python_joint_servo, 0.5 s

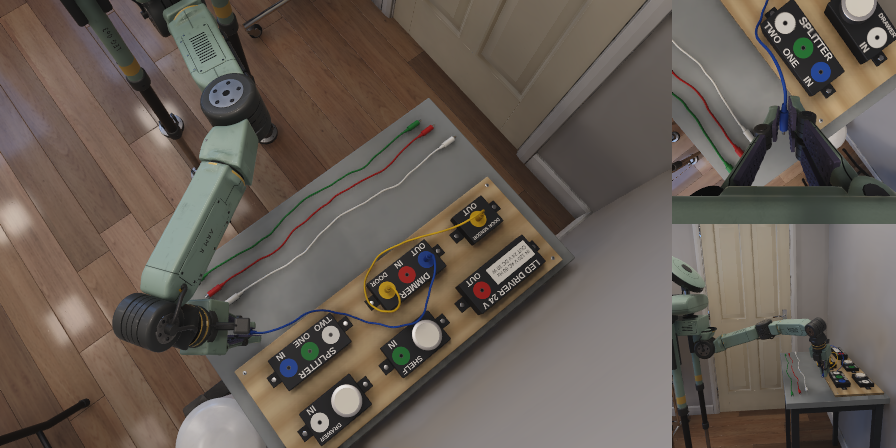R joints 2 107 92 54 96 104 -106, 847 -257 102, 23 30 -93, 80 -61 0, 11. Torso joints 571. Base. Camera 983 -157 1011, -21 16 -96, 60 80 0
arm.servo_j([0.040, 1.863, 1.613, 0.947, 1.681, 1.822, -1.847])
arm.gripper.move(0.011)
torso.move(0.571)
base.move(0.000, 0.000, 0.000)

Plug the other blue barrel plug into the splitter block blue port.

arm.servo_j([-0.090, 1.939, 1.752, 1.333, 2.048, 1.566, -1.677])
arm.gripper.move(0.000)
